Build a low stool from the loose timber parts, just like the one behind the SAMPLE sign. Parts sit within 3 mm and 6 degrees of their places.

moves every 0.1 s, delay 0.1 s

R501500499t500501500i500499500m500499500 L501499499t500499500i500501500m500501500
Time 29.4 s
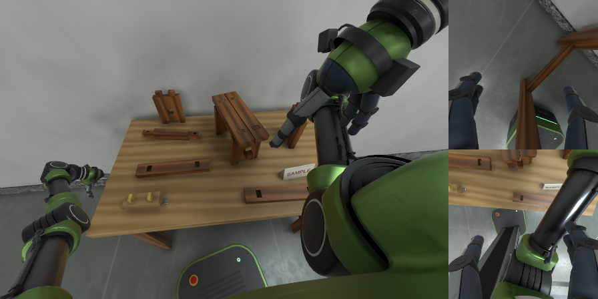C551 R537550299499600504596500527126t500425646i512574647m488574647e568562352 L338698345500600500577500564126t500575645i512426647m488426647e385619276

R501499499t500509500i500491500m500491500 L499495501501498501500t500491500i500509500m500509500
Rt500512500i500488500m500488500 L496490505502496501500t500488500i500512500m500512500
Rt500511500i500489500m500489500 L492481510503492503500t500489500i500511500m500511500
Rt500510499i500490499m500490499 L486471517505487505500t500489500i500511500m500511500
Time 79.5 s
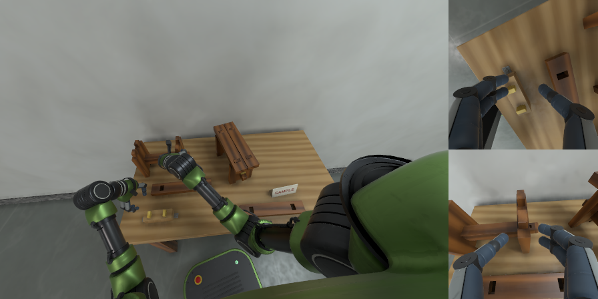C551 R438655367491563577599498513048t500467646i512532647m488532647e523656278 L403676316502600501534498594048t500533645i512468646m488468646e435659234

L510511474495482488500
L506506485497489493500
hold
L502501497
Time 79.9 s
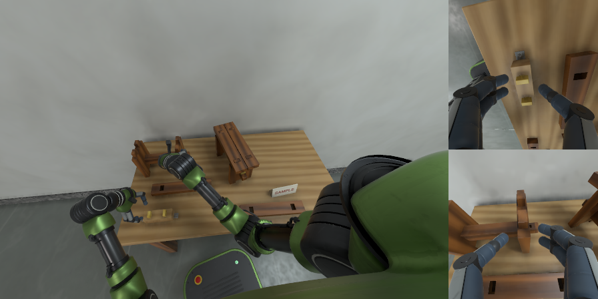C551 R438655368491563577599498513048t500467646i512532647m488532647e522656278 L406680308516599497514500599048t500533645i512468646m488468646e439660226

hold
hold
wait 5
L502503499t500495500i500505500m500505500
L502508499
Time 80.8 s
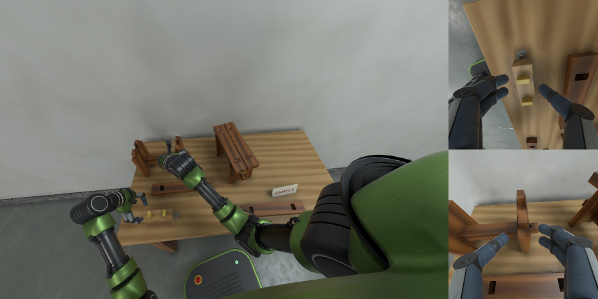C551 R438655368491563577599498513048t500467646i512532647m488532647e523656278 L406680307516599497513501599046t500532645i512469646m488469646e439660226

L502514498
L502518498t500497500
L503518498t500492498i500506499m500506499
L503517499t500498500i500502500m500502500
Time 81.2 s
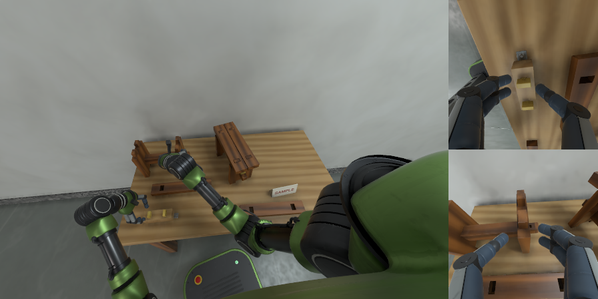C551 R438655368491563577599498513048t500467646i512532647m488532647e522656278 L407684307516599497513501599037t500528645i512473646m488473646e440660225

L503513499t500501500i500499500m500499500
L503509499t500503501
L502505499t500502501
hold
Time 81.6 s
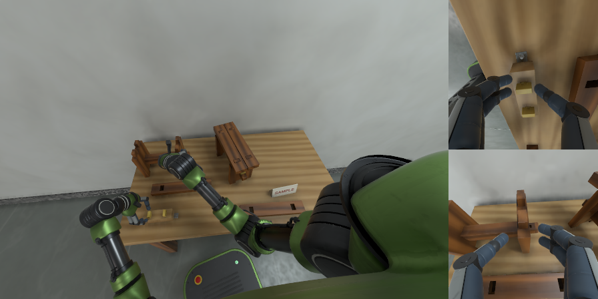C551 R438655368491563577599498513048t500467646i512532647m488532647e522656278 L407689307516599497513501599036t500527645i512474646m488474646e441660223

hold
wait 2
Lt500491500i500508501m500508501
L501500500t500487500i500511501m500511501
Li500512500m500512500
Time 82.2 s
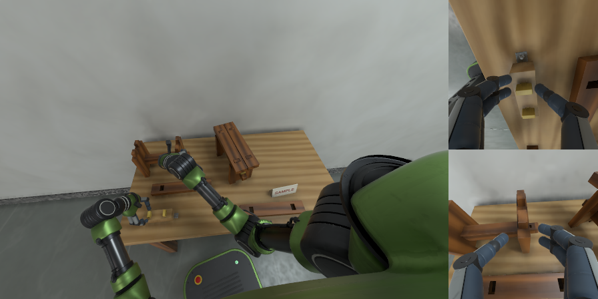C551 R438655368491563577599498513048t500467646i512532647m488532647e522656278 L407689307516599497513501599034t500526646i512474647m488474647e442660222

Lt500498499i500502499m500502499
Lt500492495i500504497m500506496
Lt500485493i500507496m500512495
Lt500482492i500510496m500514495
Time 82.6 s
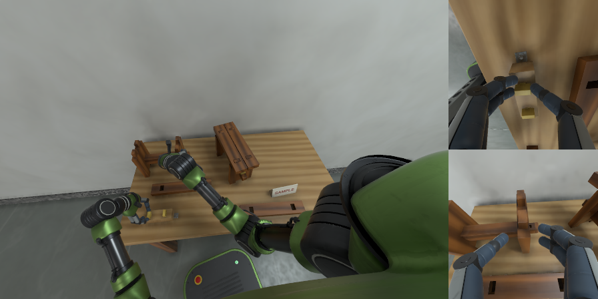C551 R438655368491563577599498513048t500467646i512532647m488532647e522656278 L407689307516599497513501599021t500519645i512483646m488479647e442660222

Li500509497m500516495
L501496498t500483493
L501493498m500517494
L500485498
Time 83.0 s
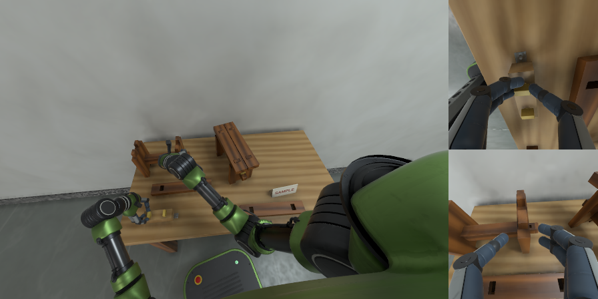C551 R438655367491563577599498513048t500467646i512532647m488532647e523655278 L407689307516599497513501599014t500517644i512494642m488479647e442660222

L499478498
L494471501
L486467504
L472469511t500489496i500498501m500518494
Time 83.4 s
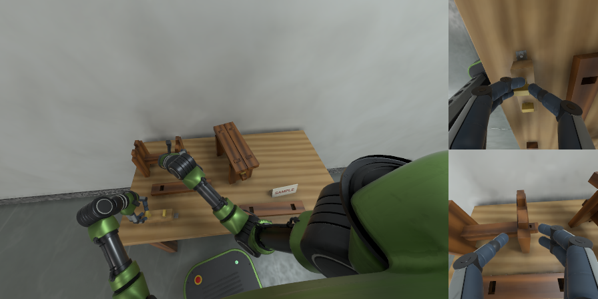C551 R438655367491563577599498513048t500467646i512532647m488532647e523656278 L407684307516599497514501599012t500515644i512494642m488478647e440660224

L457473518500499499500t500492498i500496502m500517495
L444479527t500498500i500493503m500514496
L436482534500499498500i500494502m500513496
L434484543
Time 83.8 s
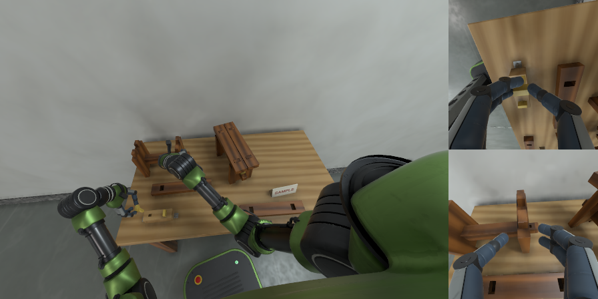C551 R438655368491563577599498513048t500467646i512532647m488532647e522656278 L396675312517598497513501599014t500516644i512491644m488478647e431659235

L437484550501499499500t500495498m500511497
L445483559501499499500t500492497i500501499m500512496
L454483566501499499500t500490496i500503499m500513496
L467483573501499499500t500488495i500504498m500515495
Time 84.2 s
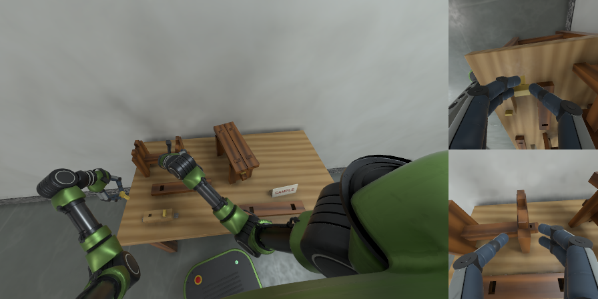C551 R438655367491563577599498513048t500467646i512532647m488532647e523656278 L376671327520598497512500599017t500517645i512488644m488479647e415651252

L479483578501499499500t500487495i500504498m500516494
L493484581501499499500t500486494i500504498m500518493
L504484581i500504499m500519493
L512486575501499500500t500486495m500521493
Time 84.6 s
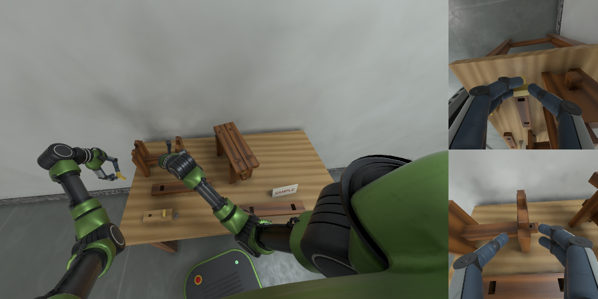C551 R438655367491563577599498513048t500467646i512532647m488532647e523656278 L367666351522598497511500599013t500516644i512492642m488478647e404638270

L516488566502499500500t500487495
L516491551
L514494536502499500500
L510496520i500501500m500523492
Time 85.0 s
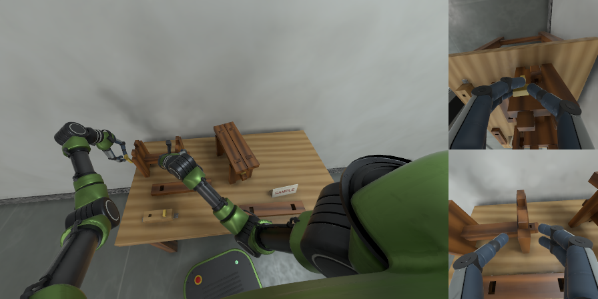C551 R438655367491563577599498513048t500467646i512532647m488532647e523656277 L370662372523597498511500599011t500515644i512495642m488477647e401624284

L506498509t500490497i500499501m500521493
Lt500496499i500495502m500517494
Lt500498500i500493503m500515495
L502499500t500496499
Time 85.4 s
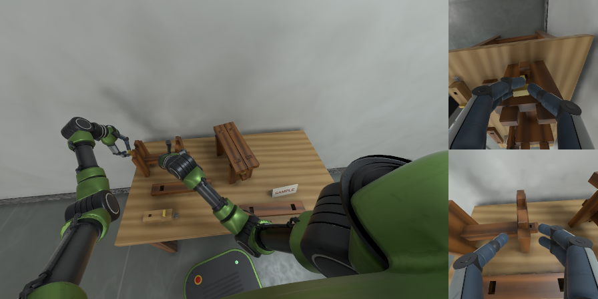C551 R438655367491563577599498513048t500467646i512532647m488532647e523656278 L372662378523597499510499599013t500516644i512494643m488478647e402621287

Lm500512496
Lt500493498m500511497
hold
hold
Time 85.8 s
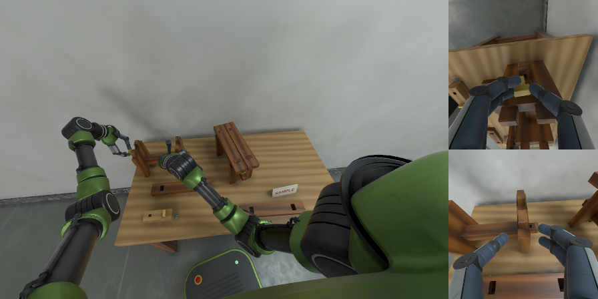C551 R438655367491563577599498513048t500467646i512532647m488532647e523656278 L372662378523597499510498599017t500518645i512488645m488479647e402622287

L503499500500501502500
L504500500500501504500
L506501501501502505500
L508502501501502507500
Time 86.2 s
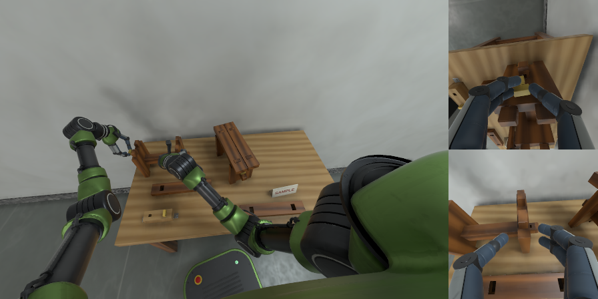C551 R438655367491563577599498513048t500467646i512532647m488532647e523656278 L372662378521598499511498599016t500517645i512488645m488479647e403622287

L508503501501502507500
L508503501501502508500
L508503501502502507500
L508503501501502506500
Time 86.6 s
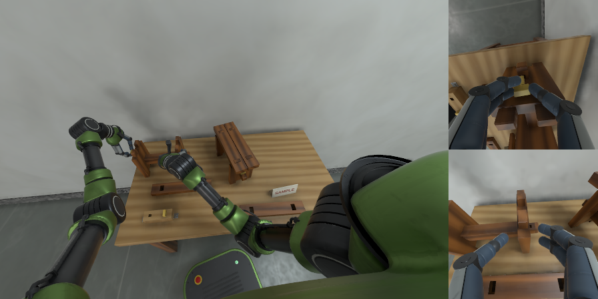C551 R438655367491563577599498513048t500467646i512532647m488532647e523656278 L374663379513599500513498599016t500517645i512488645m488479647e405625287

L507503500
L505503500
L504504500
L503506499
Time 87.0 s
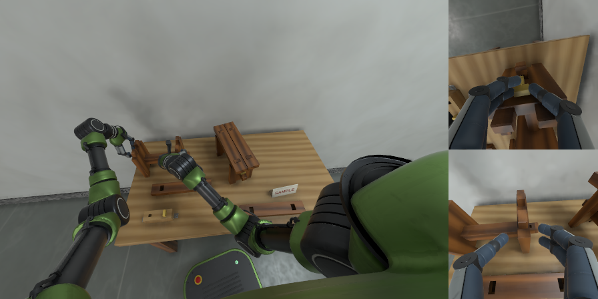C551 R438655367491563577599498513048t500467646i512532647m488532647e523656278 L376664379509600501515498599016t500517645i512488645m488479647e408627286

L502506499
L502507499501500499500
L502507499501500498500
L502507499501500496500
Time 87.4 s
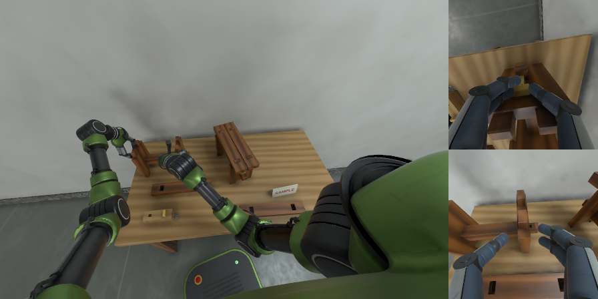C551 R438655367491563577599498513048t500467646i512532647m488532647e523656278 L376667379510600501515498599016t500517645i512488645m488480647e408627286

L502506499501500496500
L502506499501500496500
L502506499t500493498i500501499m500512496
L502507499500500497500m500513496
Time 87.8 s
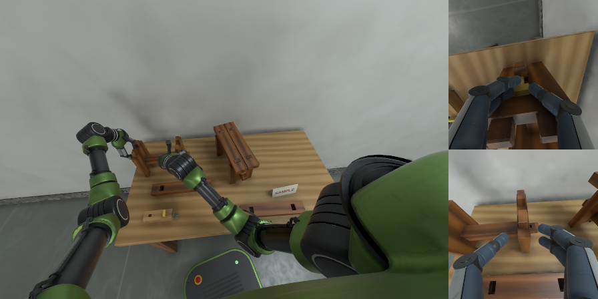C551 R438655367491563577599498513048t500467646i512532647m488532647e523656278 L377669379514599502514496599016t500517645i512488645m488479647e408627285

L501507499t500492498
L501507499500500499500i500501500
L501507499t500491497m500514495
L502507499
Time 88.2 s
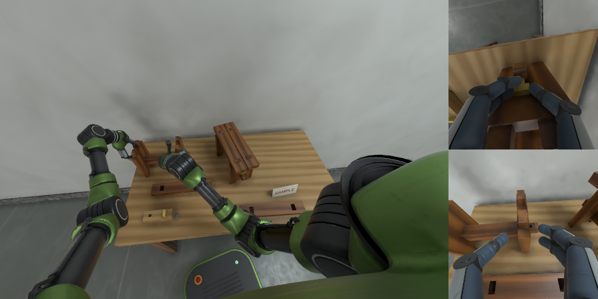C551 R438655367491563577599498513048t500467646i512532647m488532647e523656278 L377672379516599502514496599016t500517646i512490644m488479647e407627285

L502507499
L502507499
L502507499t500489496i500502499m500516494
L502506499t500488496i500503499m500517494
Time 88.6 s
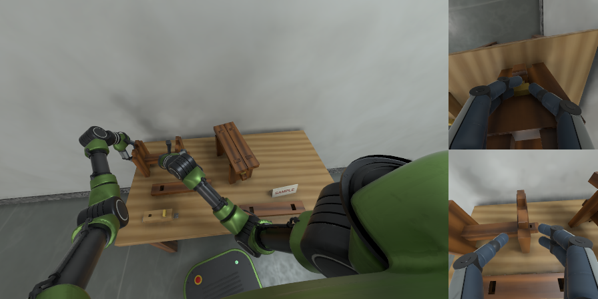C551 R438655367491563577599498513048t500467646i512532647m488532647e523656278 L377674379516599502514496599015t500517645i512490644m488479647e407627285

L502505499t500486494i500504498m500518493
Lt500485493i500504498m500520492
Lt500484493i500504498m500521492
Lt500485494
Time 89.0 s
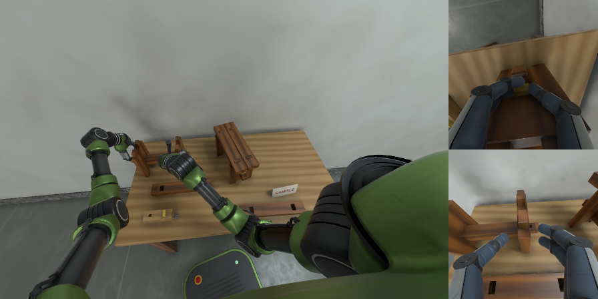C551 R438655367491563577599498513048t500467646i512532647m488532647e523656278 L377676379516599502514496599012t500516644i512494642m488478647e407628285

L501501499
hold
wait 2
R506496500500501500500 L501500499t500493497m500512496
R514492501500502500500 L500500499t500501500m500501500
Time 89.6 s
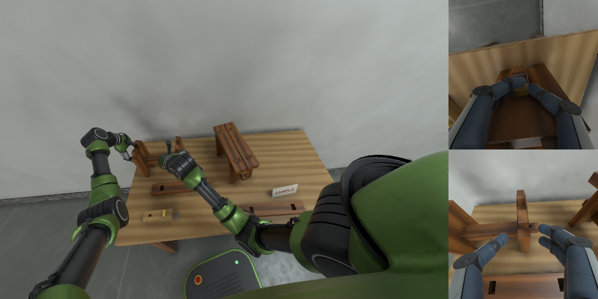C551 R438655367491563577599498513048t500467646i512532647m488532647e523656278 L377676379516599502514496599011t500516644i512496641m488478647e407628285

R527488502500505500500 Lt500502500i500498500m500499500
R540485503500507500500 L498499498t500502500i500497500m500497500
R554484504500511500500 L497497498t500503500i500495501m500496500
R564484505500513500500 L494494498t500508500i500487502m500493499
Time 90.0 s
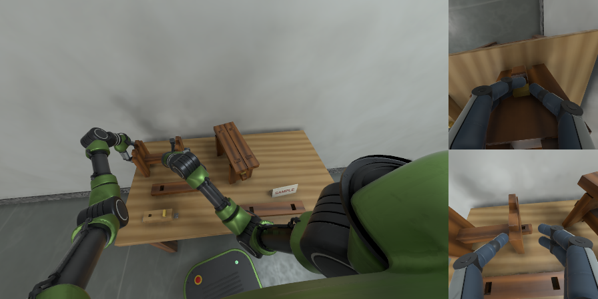C551 R444652368494563578600498509048t500467646i512532647m488532647e525656277 L376676379516599502514496599016t500518645i512495641m488476647e407627285

R566487505501513500500 L491490498t500512501i500481504m500492500
R561491504500511500500 L488487497i500482504m500496500
R549495503500508500500 L486480497i500487503m500499500
R536497502 L484475497
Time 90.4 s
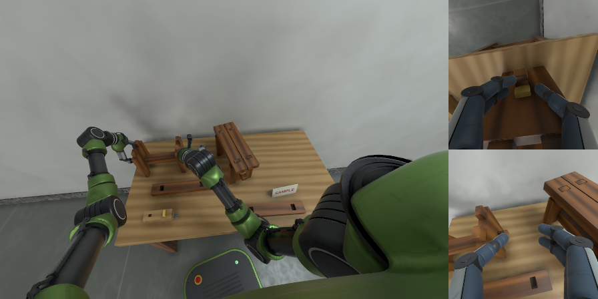C551 R464648369503563578600499497048t500467646i512532647m488532647e532658273 L374674379516599502514496599038t500529645i512478645m488469647e405626285

R521498501 L484471497i500496501
R511499500 L486471497
L489474498
L493480498
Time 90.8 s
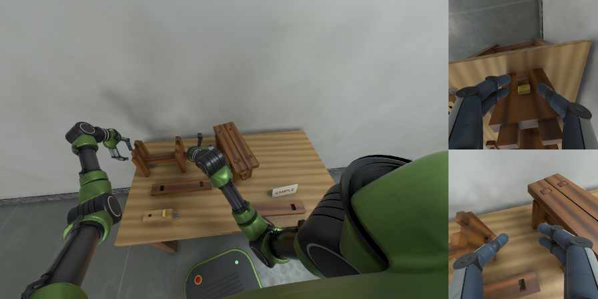C551 R473647370506563578600499493048t500467646i512532647m488532647e535659271 L368666378516599502514496599043t500531646i512471647m488469647e402623286

L496488498
hold
L500496499
hold
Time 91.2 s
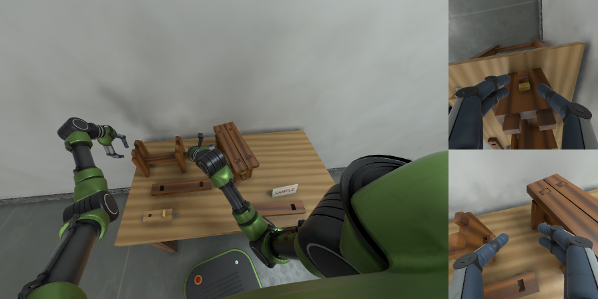C551 R473647370507563578600499492048t500467646i512532647m488532647e536659271 L366661378516599502514496599043t500531646i512471647m488469647e401621287

hold
hold
hold
B500504500
B500511499
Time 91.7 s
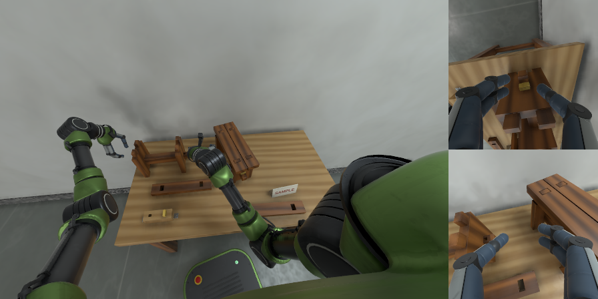C551 R473647370507563578600499492048t500467646i512532647m488532647e535659271 L366661378516599502514496599043t500531646i512471647m488469647e401621287

B500520498
B500528498
B500535498
B500542497
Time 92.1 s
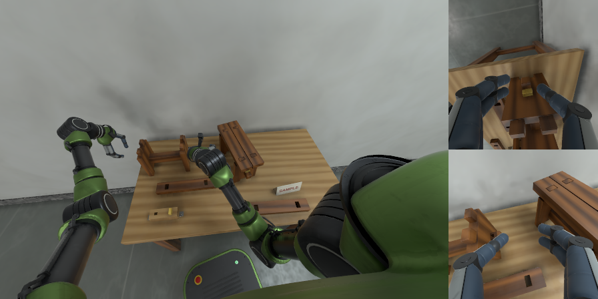C551 R473647370507563578600499493048t500467646i512532647m488532647e536659271 L366661377515599502514496599043t500531646i512471647m488469647e401621287

B500549496
B500554495
B500558495
B501562496
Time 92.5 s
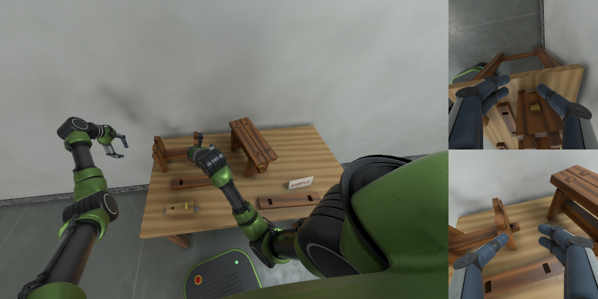C551 R473647370507563578600499492048t500467646i512532647m488532647e538659272 L366661378516599502514496599043t500531646i512471647m488469647e403621288

B501566496
B500568495
B500569494
B500569495
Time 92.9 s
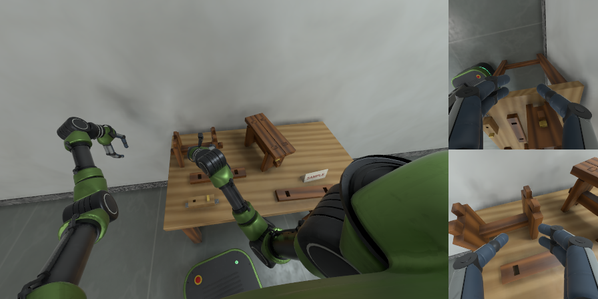C551 R473647370507563578600499492048t500467646i512532647m488532647e539659272 L366661378516599502514496599043t500531646i512471647m488469647e404621288

B500568495
B500566495
B501563495
B500559496
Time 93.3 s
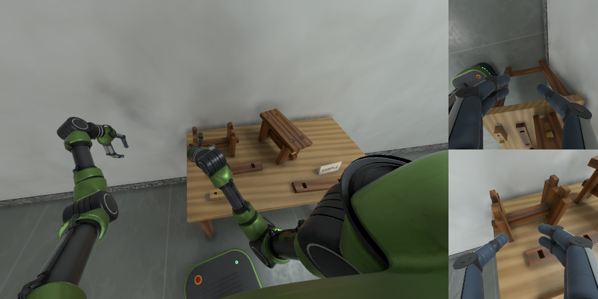C551 R473647370507563578600498492048t500467646i512532647m488532647e539659272 L366661378516599502514496599043t500531646i512471647m488469647e404621288

B500554496
B500549496
B500543497
R502500500 B500536497
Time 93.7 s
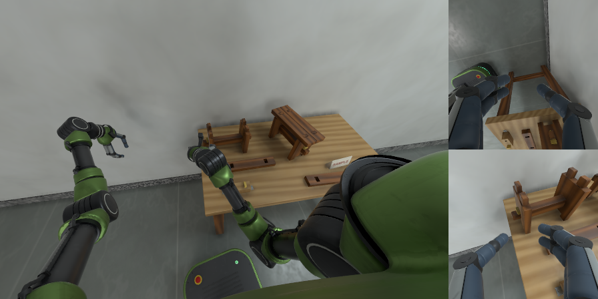C551 R474647370507563578600498492048t500467646i512532647m488532647e538659272 L367661378516599502514496599043t500531646i512471647m488469647e404621288

B500528498
B500520498
B500512499
hold
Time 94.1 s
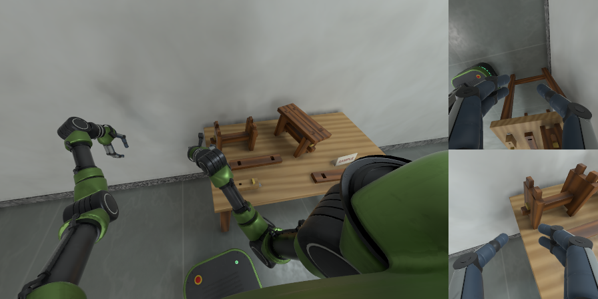C551 R474647370507563578600498492048t500467646i512532647m488532647e537659272 L367661378516599502514496599043t500531646i512471647m488469647e403621287

hold
hold
hold
hold
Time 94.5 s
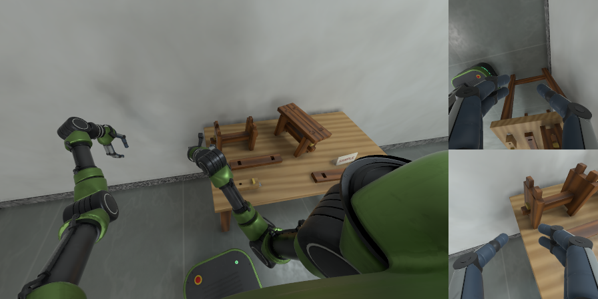C551 R473647370507563578600499492048t500467646i512532647m488532647e535659271 L366661378516599502514496599043t500531646i512471647m488469647e400621287

hold
hold
hold
R503500499
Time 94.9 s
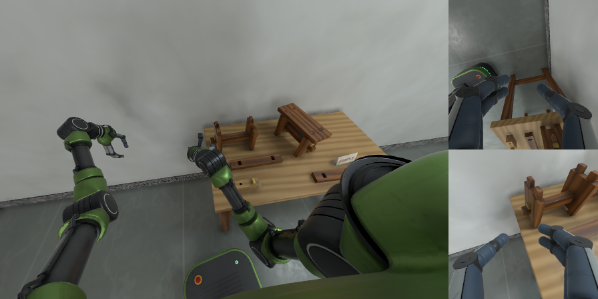C551 R473647370507563578600499492048t500467646i512532647m488532647e536659271 L366661378516599502514496599043t500531646i512471647m488469647e401621287

R508502498497503501500
R515506495493507501500
R529512492487514503500
R542519488481520504500
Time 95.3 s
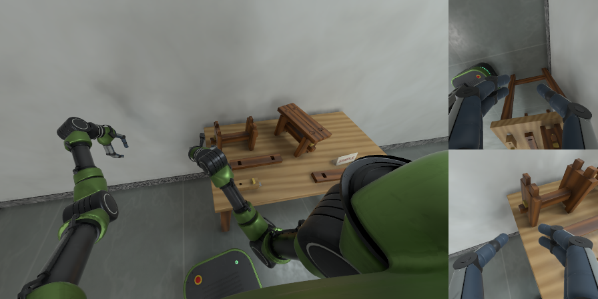C551 R476648369509566575599499488048t500467646i512532647m488532647e536659271 L366661378516599502514496599043t500531646i512471647m488469647e401621287

R557525485476527507500
R568529483472531510500
R575532481470534514500
R577534480470535517500
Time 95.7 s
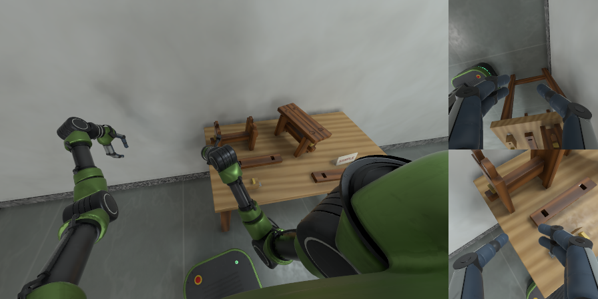C551 R494657365521584551592501461048t500467646i512532647m488532647e538659270 L366661378516599502514496599043t500531646i512471647m488469647e401621287

R577534480471535519500
R575533480474534520500
R572532481477533521500
R568530482480531522500
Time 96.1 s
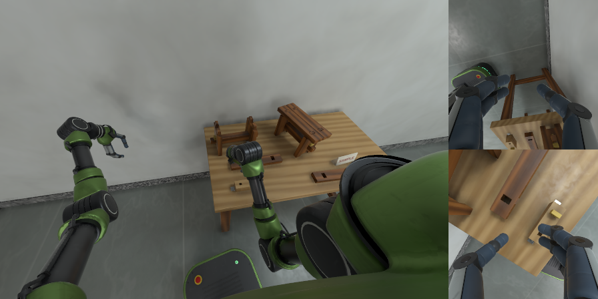C551 R520669357511599512568501427048t500467646i512532647m488532647e544660266 L366661378516599502514496599043t500531646i512471647m488469647e401621287

R561527483484527521500
R552523485487523518500
R540518488491518514500
R528512491494513510500
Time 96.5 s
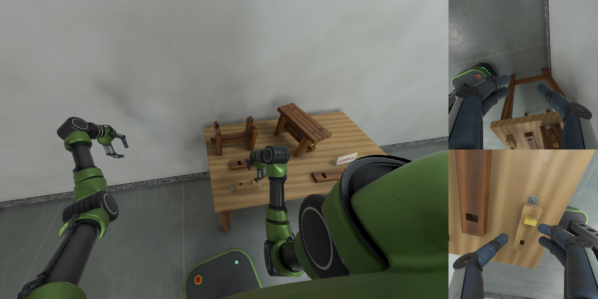C551 R535677353492600496548500412048t500467646i512532647m488532647e545660262 L366661378516599502514496599043t500531646i512471647m488469647e400621287

R516507495
R508503497
hold
hold
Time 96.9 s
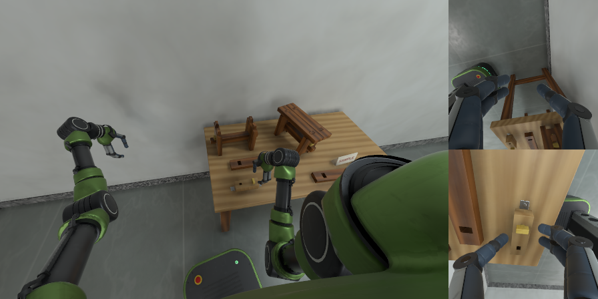C551 R541679351485599493540500408048t500467646i512532647m488532647e545660260 L366661378516599502514496599043t500531646i512471647m488469647e400621287

hold
R500504499t500504500i500495500m500495500
R499508499t500504499i500496499m500496499
R498515499t500513497i500490498m500490498
R497519500t500503499i500497499m500497499
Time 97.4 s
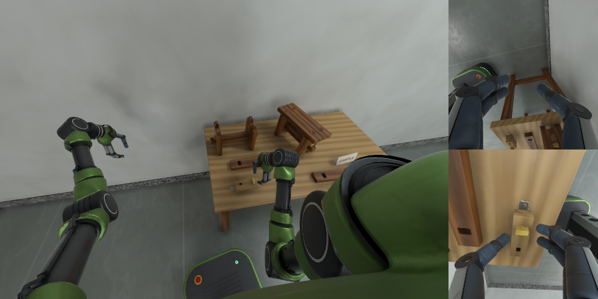C551 R541681351485599493540500408041t500471645i512528646m488529647e545660260 L366661378516599502514496599043t500531646i512471647m488469647e400621287

R497520499t500509498i500492499m500492499
R498518499t500496502i500502501m500502501
R498514498m500502501
R499510498
